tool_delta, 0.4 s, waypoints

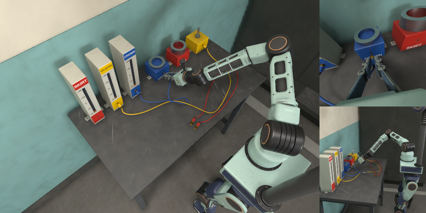R 48 989 828, -51 64 58, 75 0 66, 13. Base. Camera 1054, 0 85 53, 100 1 0

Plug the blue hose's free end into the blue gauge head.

R517502517500502500487 B500500500
